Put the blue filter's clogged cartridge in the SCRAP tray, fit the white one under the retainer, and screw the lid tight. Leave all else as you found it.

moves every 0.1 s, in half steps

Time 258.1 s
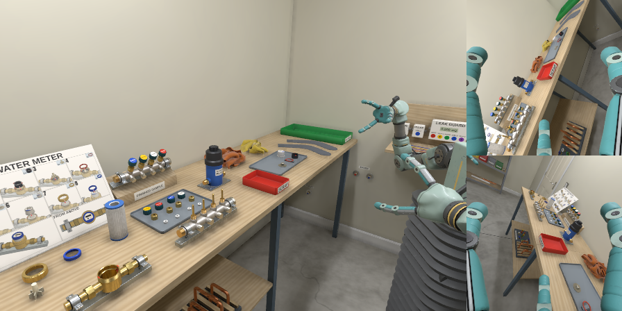C519 R657566569417507445444501583142t500418647i571541647m429541647e727629595 L612582417488507599592538509142t500582647i571459647m429459647e651639345

R501498499 L501498499
R501494499 L501496499
R501486499e500490500 L501488499e499490501
R503474497e500478500 L501476499e500478500
R503462497e500464500 L503462497e500464500
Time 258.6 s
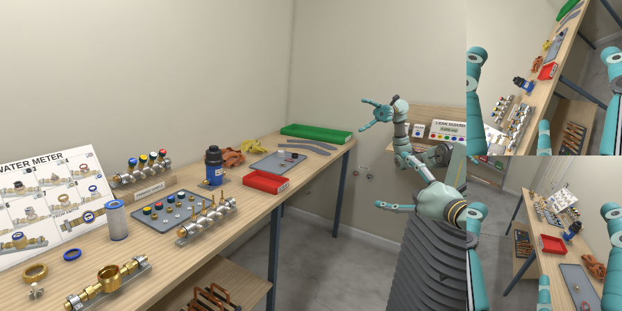C519 R657564569417507445444501583142t500418647i571541647m429541647e727627595 L612581417488507599592538509142t500582647i571459647m429459647e651638345

R504450499e500452500 L503448497e500452500
R504438499e499440501 L504436499e497442500
R503428500e499430504 L503428500e494434500
R501426499e499430504 L501428499e494432500
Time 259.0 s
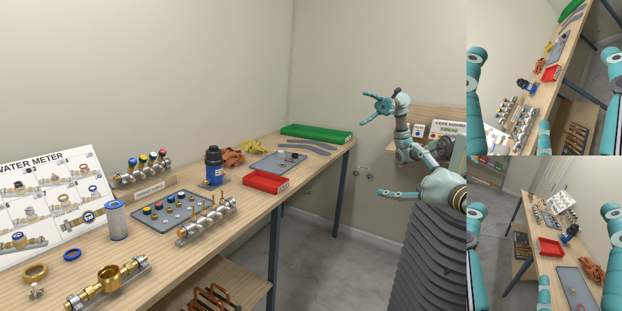C519 R658556569417507445444501583142t500418647i571541647m429541647e727619595 L612571417488507599592538509142t500582647i571459647m429459647e651630345

R501430499e499434501 L501432499e497436500
R501434499e500438500 L501436499e500438500
R503436497e500440500 L503438497e500440500
R503440497e500442500 L503440497e500442500
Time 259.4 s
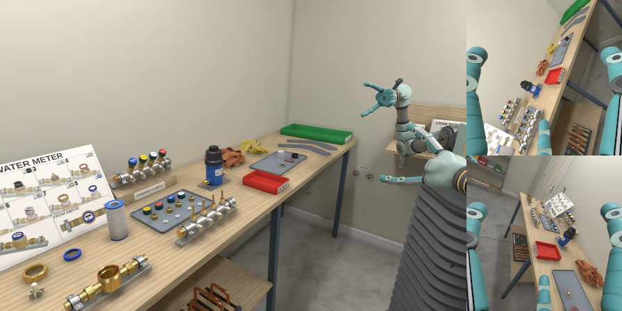C519 R657546569417507445444501583142t500418647i571541647m429541647e726609595 L612562417488507599592538509142t500582647i571459647m429459647e651620345

R503442497e500444500 L503442497e501444501
R503440497e500442500 L501440499e499442501
R501438499e500440500 L501438499e499440501
R501438499e500442500 L503440500e501442501
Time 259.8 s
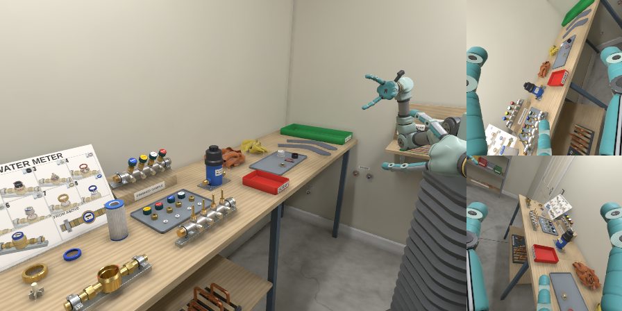C519 R657537569417507445444501583142t500418647i571541647m429541647e726600595 L612553417488507599592538509142t500582647i571459647m429459647e650611345

R501438499e500440500 L504438499e501440501
R503434497e500438500 L504436499e499438501
R504434499e500438500 L503434497e499438501
R504436499e500438500 L501436499e499438501
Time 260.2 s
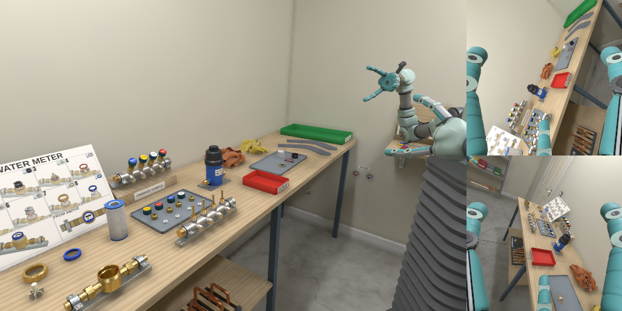C519 R657528569417507445444501583142t500418647i571541647m429541647e726591595 L612544417488507599592538509142t500582647i571459647m429459647e650602345

R504438499e500440500 L501438499e500440500
R501440499e500442500 L501440499e500442500
R501440499e500442500 L503440497e500442500
R501440499e500442500 L503440497e500442500
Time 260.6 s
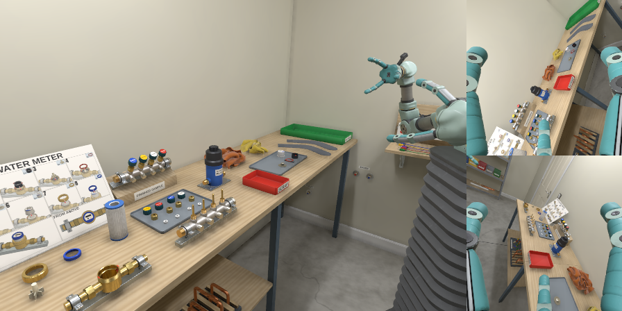C519 R657519569417507445444501583142t500418647i571541647m429541647e726582595 L612535417488507599592538509142t500582647i571459647m429459647e650593345

R503442497e499444499 L503444497e501444501
R503450497e501452496 L503450497e506450503
R503462497e500464494 L501462499e507462501
R503476497e501478496
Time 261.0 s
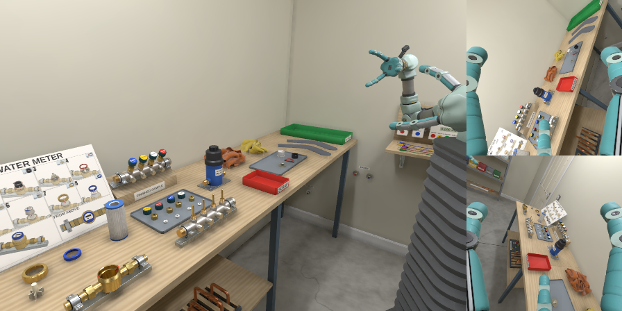C519 R657512569417507445444501583142t500418647i571541647m429541647e727574595 L612528417487507599592538509142t500582647i571459647m429459647e651585345

L503488500
hold
hold
hold
B501501499
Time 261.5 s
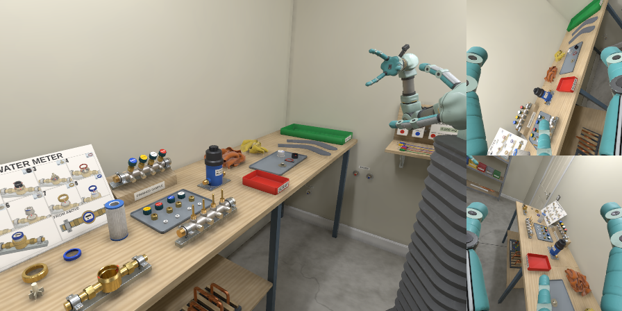C519 R657511569417507445444501583142t500418647i571541647m429541647e727573594 L612527417488507599592538509142t500582647i571459647m429459647e652584345

L503496497 B503503494
B508506486
B513510476
B518514467
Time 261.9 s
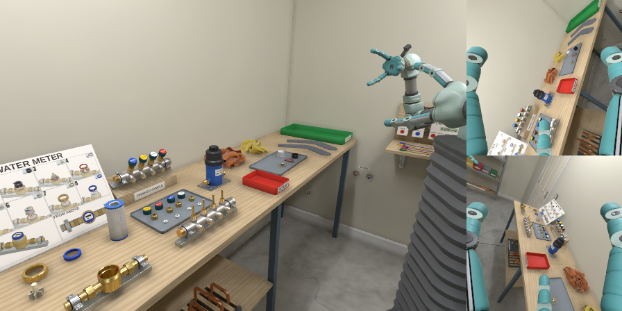C519 R659511570415507447447501585142t500418647i571541647m429541647e729573592 L609527420491507599592538506142t500582647i571459647m429459647e645583346

B523517459
B527520451
B532523444
B535525437
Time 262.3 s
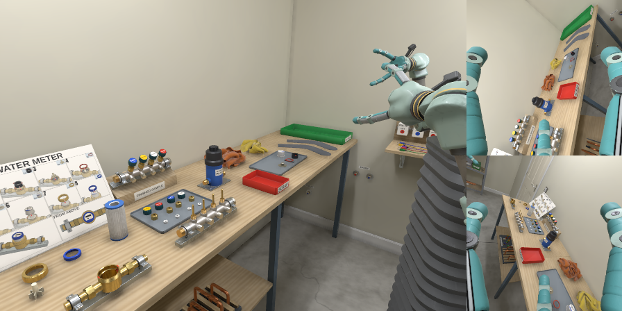C519 R662511570409507459459501591142t500418647i571541647m429541647e735573584 L592527428504507600592538493142t500582647i571459647m429459647e619583351

B539527431
B542529425
B545532420
B547533417
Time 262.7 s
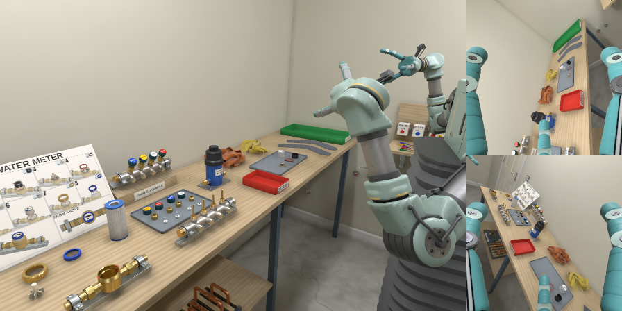C519 R669511571402507479479501598142t500418647i571541647m429541647e743573569 L571527446525507597589538474142t500582647i571459647m429459647e581583365

B548534415
B550534413
B550534412
R504498501 B550534411
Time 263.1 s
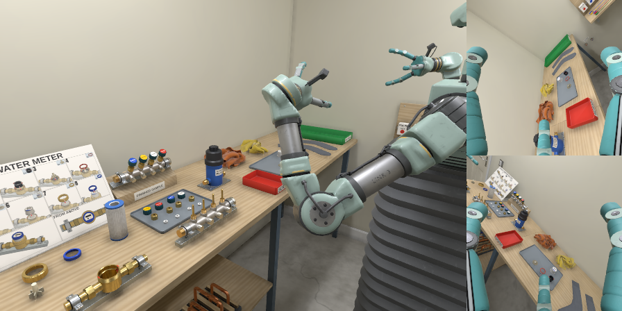C519 R676511569400507503503501600142t500418647i571541647m429541647e748573550 L551527472548507588580538454142t500582647i571459647m429459647e541583391

B549533413
B549533415
B547532418
B544531422
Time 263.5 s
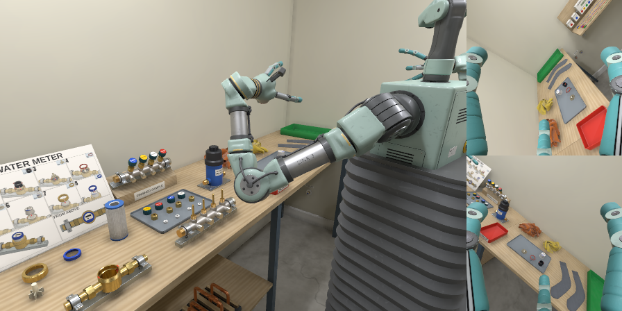C519 R683511566404507527527501596142t500418647i571541647m429541647e748573530 L538527503567507574566538436142t500582647i571459647m429459647e509583426

B541529427
B538527432
B535525438
B531522445
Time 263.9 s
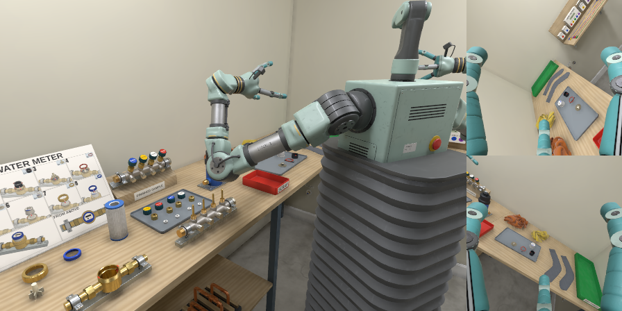C519 R688511563411507546546501589142t500418647i571541647m429541647e745573515 L533527529581507559552538424142t500582647i571459647m429459647e490583459

B526519453
B521516461
B517513469
B512509478
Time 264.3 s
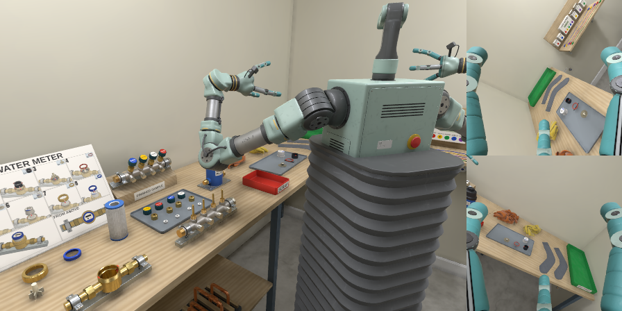C519 R691511561417507556556501583142t500418647i571541647m429541647e741573506 L533527545587507549543538418142t500582647i571459647m429459647e482583481

B507505487
hold
hold
hold
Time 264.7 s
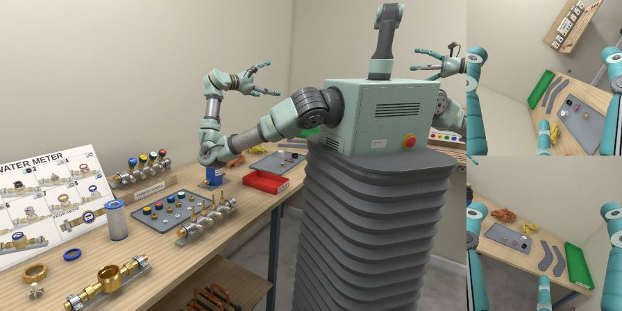C519 R692511560418507557558501582142t500418647i571541647m429541647e741573504 L534527548588507547541538417142t500582647i571459647m429459647e481583485

hold
hold
hold
hold
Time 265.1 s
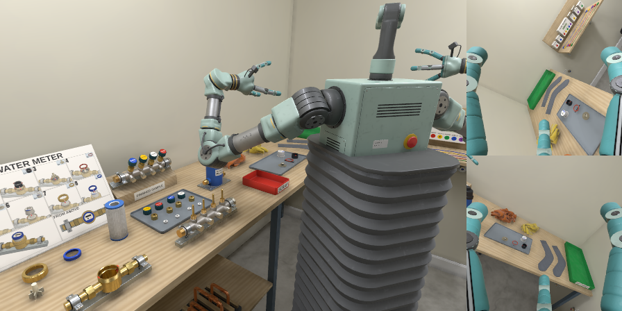C519 R692511560418507557558501582142t500418647i571541647m429541647e741573505 L534527548588507547541538417142t500582647i571459647m429459647e481583485

hold
hold
L483500500494500503500t500497500i498501500m502501500
L460504505487500504500t500489500i490506500m510506500
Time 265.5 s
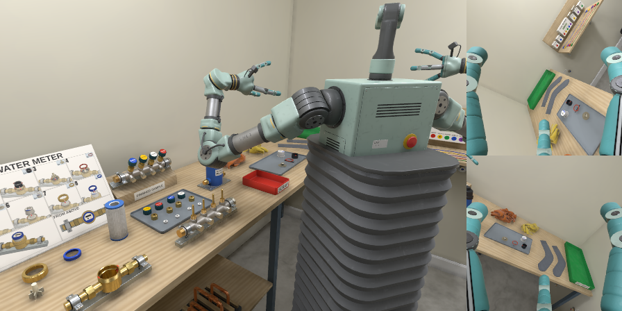C519 R692511560418507557558501582142t500418647i571541647m429541647e741573505 L534527548588507547541538417142t500581647i571459647m429459647e481583485

L431510512476498510500t500488500i490506500m510506500
L407516516465496515500t500490500i490506500m510506500
L387524522447490524500t500493500i491505500m509505500
L372532524429484530500t500494500i490506500m510506500
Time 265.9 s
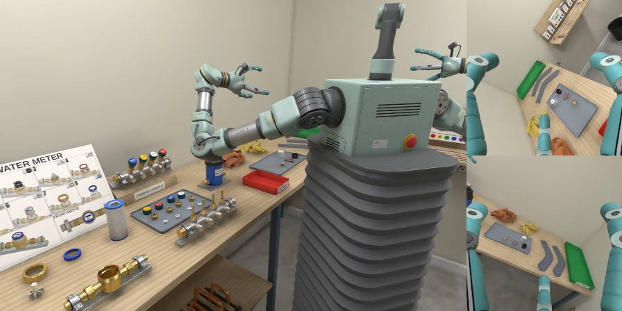C519 R692511560418507557558501582142t500418647i571541647m429541647e741573505 L522530551586521546540527413119t500568647i558466647m442466647e474573481

L370540524413474537500t500495500i490505500m510505500
L371548523402466546500t500494500i491505500m509505500
L378558522398452553500t500493500i496502500m504502500
L387568522395442558500t500492500i497502500m503502500
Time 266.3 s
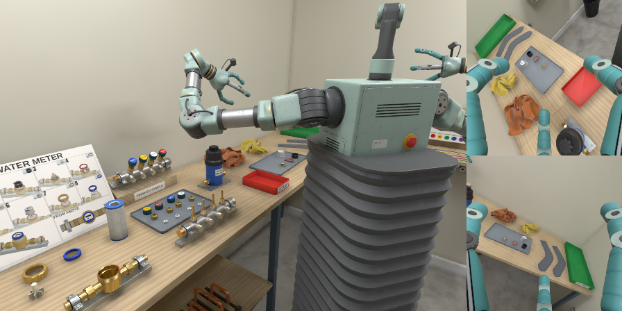C519 R692511560418507558558501582142t500418647i571541647m429541647e741573505 L503538556571559538550496413098t500561647i548472647m452472647e467550480

L395580519400432564500t500499500i498502500m502502500
L404592519409428567500t500492500i484510498m516510498
L415604516423430567500t500498500i499501500m501501500
L423616516437434564500t500497500i498501500m502501500e518460547
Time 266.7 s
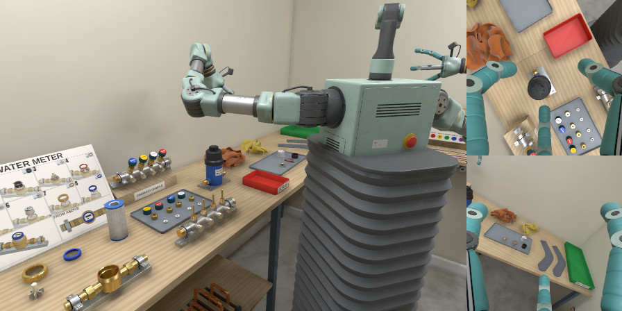C519 R692511560418507557558501582142t500418647i571541647m429541647e741573505 L487553559535592519580482443080t500553647i539478646m461478646e468534487

L436618512453446555500i507495500m493495500e514478534
L449612508466458545500e511494528
L465594504478470532500
L477574503487480524500i502499500m498499500
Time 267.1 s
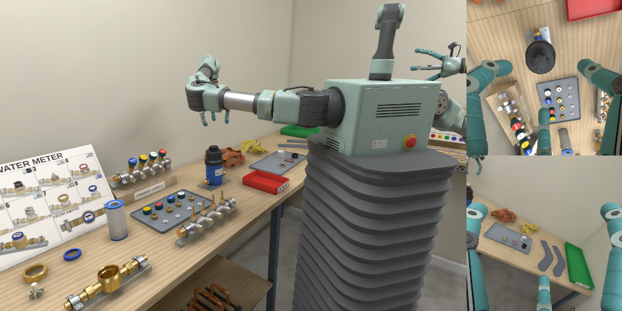C519 R692511560418507557558501582142t500418647i571541647m429541647e741573505 L478570561507600503595495468090t500554647i545473646m455473646e470532491

L486548500493488515500
L493526499
hold
hold
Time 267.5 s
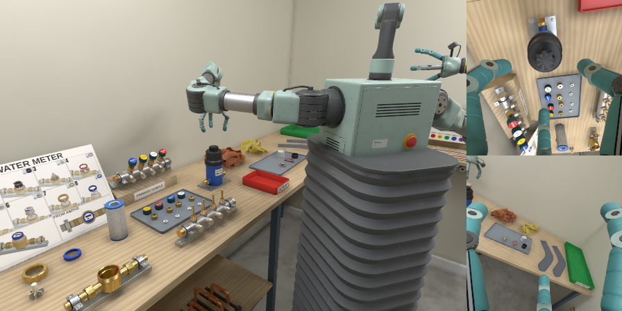C519 R692511560418507557558501582142t500418647i571541647m429541647e741573504 L476576561500600500596500473091t500554647i546473646m454473646e470534493

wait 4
L501496496
hold
hold
hold
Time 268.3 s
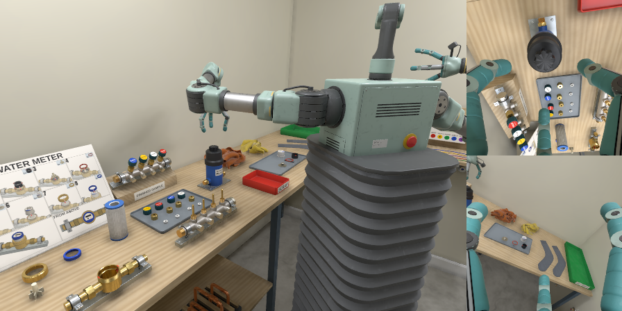C519 R692511560418507557558501582142t500418647i571541647m429541647e741573505 L476576561500600500596500473091t500554647i546473646m454473646e470534492

hold
L499512496500504500500
L500528494500508500500
L499546493500516500500
L499558493501524499500
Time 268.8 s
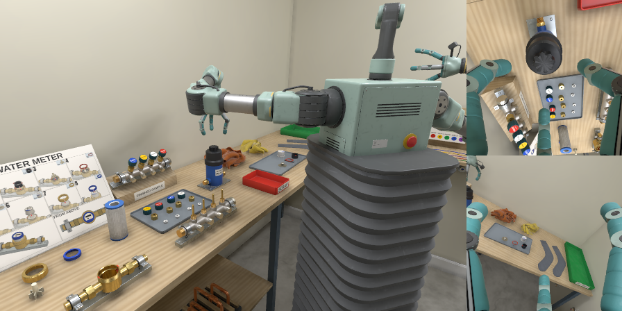C519 R692511560418507557558501582142t500418647i571541647m429541647e741573505 L476581561500600500595500469091t500554647i546473646m454473646e470536492

L499566493501532499500
L500574494500538500500
L501586496500534500500
L500594497500526500500
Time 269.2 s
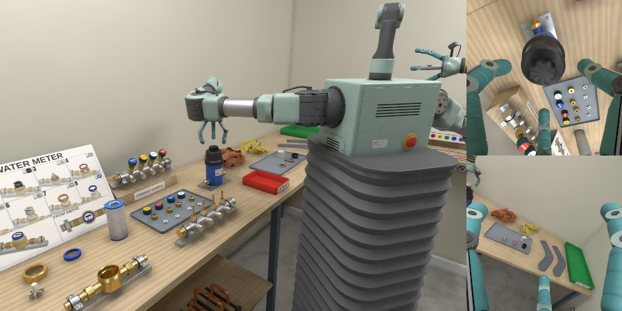C519 R692511560418507557558501582142t500418647i571541647m429541647e741573505 L476592560500600500588500452091t500554647i546473646m454473646e470541490

L500594497
L500584497
L500566497
L500548497
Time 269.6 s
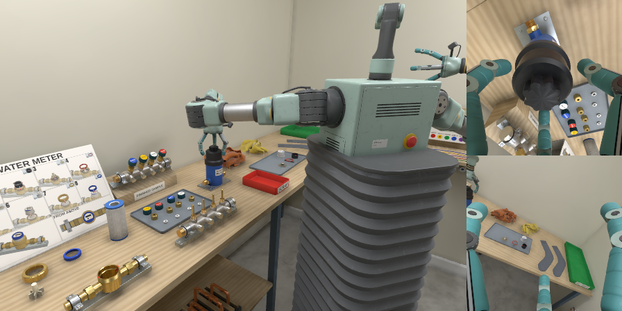C519 R692511560418507557558501582142t500418647i571541647m429541647e741573505 L476605560500600500586500448091t500554647i546473646m454473646e470548490

L500530497
hold
hold
Lt500496499i496502500m504502500
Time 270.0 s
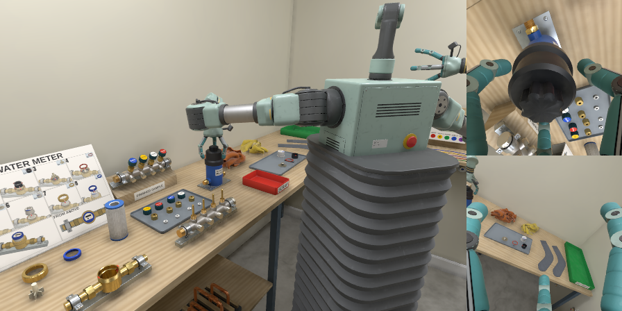C519 R692511560418507557558501582142t500418647i571541647m429541647e741573505 L476608560500600500586500448091t500554647i546473646m454473646e470550489

Lt500489499i489506500m511506500
Lt500488500
Lt500488500i490506500m510506500
Lt500499500i496503500m502502500
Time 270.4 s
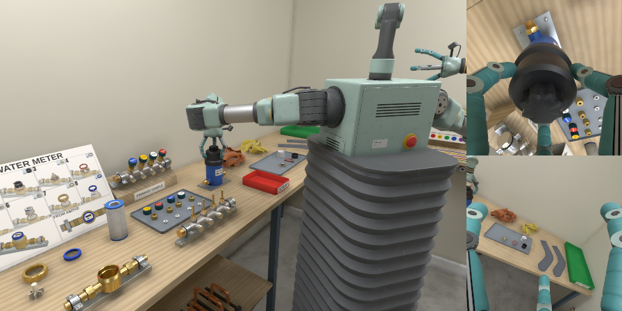C519 R692511560418507557558501582142t500418647i571541647m429541647e741573504 L476608560500600500586500448070t500542646i539477646m464479646e470550490

Lt500490497i483510496m514509496
Lt500479494i469518489m529517489
Lt500471490i461523482m536521483
Lt500472491m535520484
hold
Li462521483
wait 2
L500496497500496500500
L500496497500484500500
L500496497500446500500
L500496497500404500500e506522506
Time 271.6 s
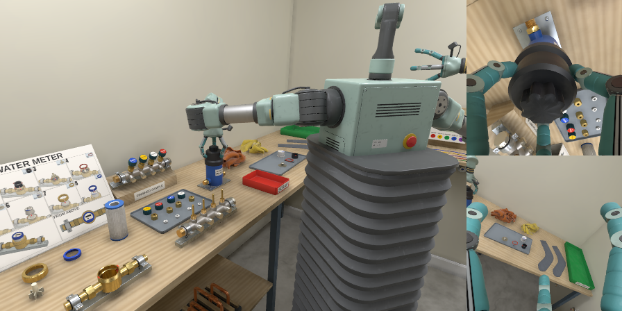C519 R692511560418507557558501582142t500418647i571541647m429541647e741573504 L476608560500600500589500454069t500542646i540479646m466478646e470550489

L500496497500370500500
L500496497500352500500i460519483m532522484
L499496499500346500500
L497496497500342500500
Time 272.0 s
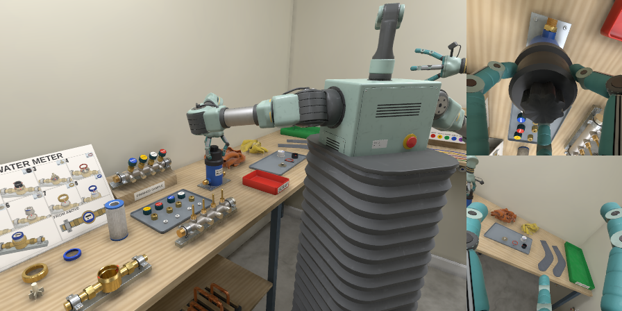C519 R692511560418507557558501582142t500418647i571541647m429541647e741573505 L476608560500600500598500521069t500542646i539478646m465480646e471554490

L497496497500342500500
L499496496500342500500
L497496494500342500500i462520484m534519485e503508503
L497496494500342500500t500474492i465518486m532517486
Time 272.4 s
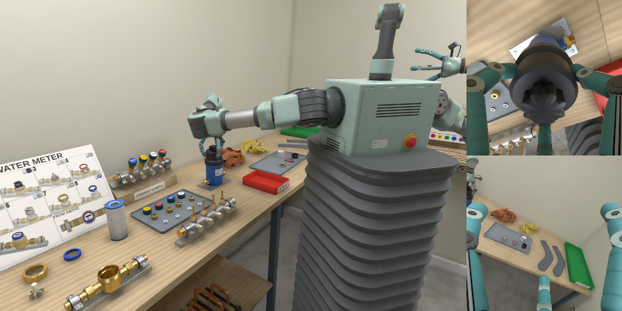C519 R692511560418507557558501582142t500418647i571541647m429541647e741573505 L476608561501600500551500586069t500542646i538478646m464481646e472557490

L497496494500342500500t500477494i469516489m529514489e501500504
L497496494500342500500t500480495i472514491m526512491
L497496494500344500500t500481496i474513492m524511492e500494503
L497496494500344500500t500482496i475513493m523510493
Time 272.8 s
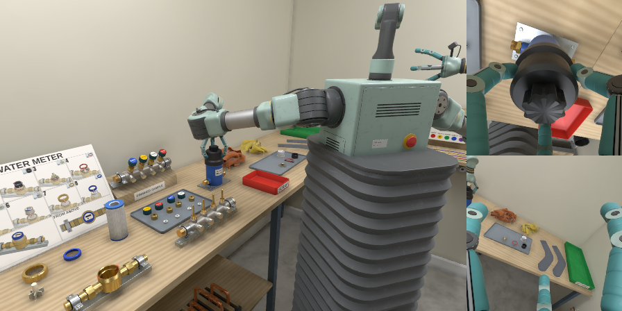C519 R692511560418507557558501582142t500418647i571541647m429541647e741573504 L476608561500600500473500596069t500543646i538478646m464481646e472557490

L496496493500344500500i476512493e500496503
L496496493500342500500i477512493e500496503
L496496493499342499500e501498504
L497496491499342499500t500483496i478513494m524509493e501498504
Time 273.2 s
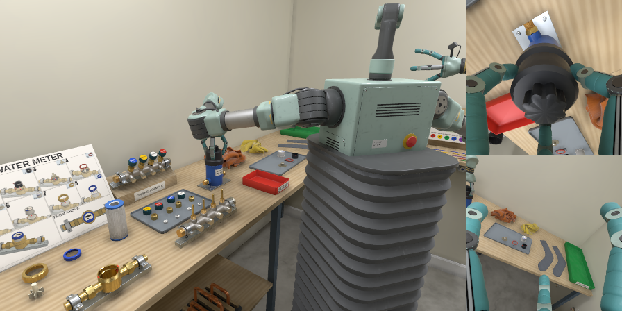C519 R692511560418507557558501582142t500418647i571541647m429541647e741573504 L476608561500600501412500547069t500543646i537478646m463481646e472557490

L497496491499342499500i479513494e501498504
L499496493500342500500m524509493e501500504
L499496493500342500500i480513494m524508493e501500504
L500496492500342500500e500498503
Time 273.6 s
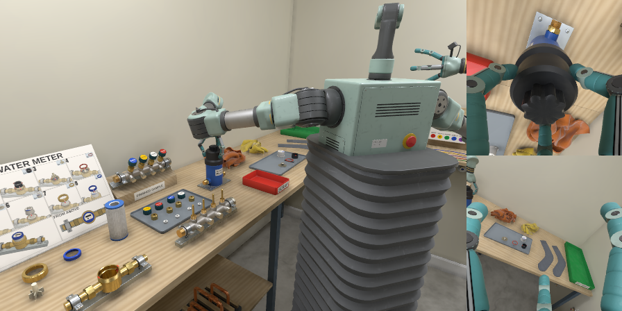C519 R692511560418507557558501582142t500418647i571541647m429541647e741573504 L476608561500600501405500468069t500542646i537477646m462480646e472557490

L500496492500342500500
L500496492501344499500t500486497i480514494e500498503
L501496493501344499500
L501496493501350499500t500487497i480515494m522510494
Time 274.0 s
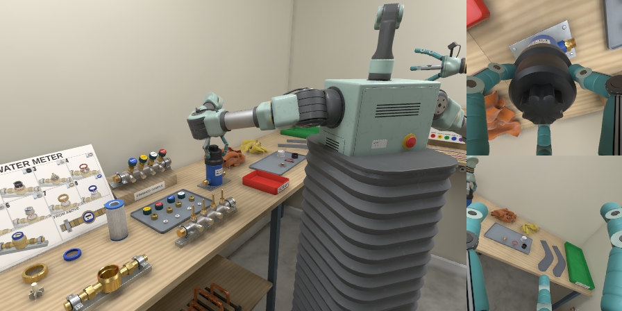C519 R692511560418507557558501582142t500418647i571541647m429541647e741573505 L476608561500600501458501409070t500541646i538476646m463478646e471557490

L503496494499388499500t500488497
L501496496499432499500i480514494m521510494
L501496496
hold
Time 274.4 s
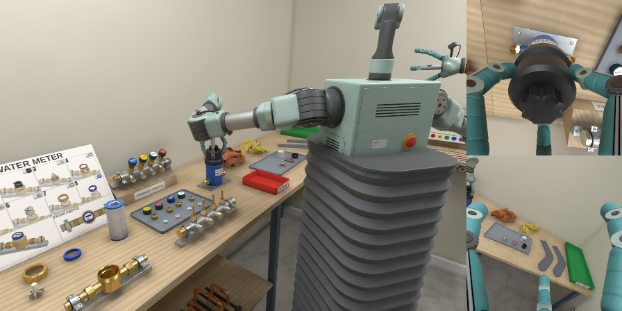C519 R692511560418507557558501582142t500418647i571541647m429541647e741573505 L476608560500600500505500400070t500541646i539477646m464478646e472559490

hold
hold
L501496496500506500500t500491498i483511496m515508496
L501496496500516500500t500497499i494504499m505503499
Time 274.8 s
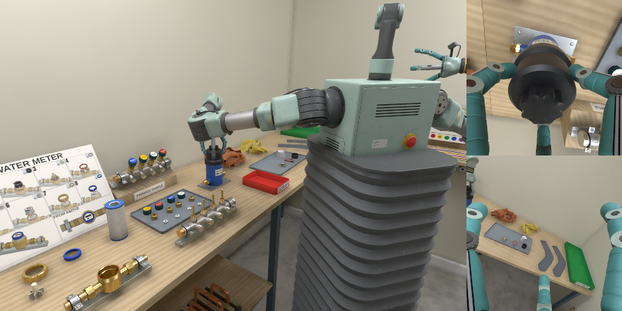C519 R692511560418507557558501582142t500418647i571541647m429541647e741573505 L476608560500600500507500400070t500541646i539477646m464478646e472559490

L501496496500554500500t500501500i501500500m499500500
L501498496500596500500t500502500i502499500m499498500
L501498496500632500500t500503500i503499500m498498500
L500498497500648500500t500504500i504499500m498498500
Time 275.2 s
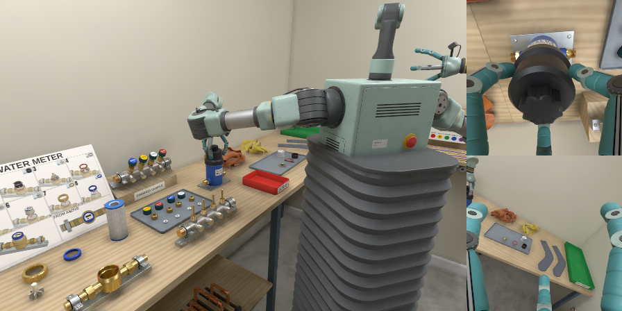C519 R692511560418507557558501582142t500418647i571541647m429541647e741573505 L476607560500600500470500405075t500543646i540475646m461477646e471556490

L501498499500654500500i503499500
L501498499500656500500i501500500m500498500
L500498497500656500500i499501500m500499500
L500496497500658500500t500501500
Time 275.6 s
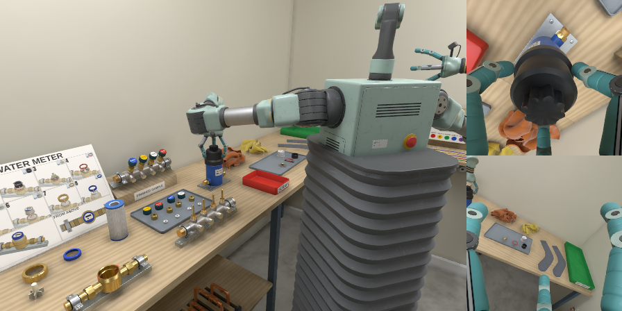C519 R692511560418507557558501582142t500418647i571541647m429541647e741573505 L476608560500600500411500455080t500546646i543475646m459475646e471552490

L499498496500658500500
L500496497500658500500t500502500m499501500
L500498497501656499500
L500498497501656499500
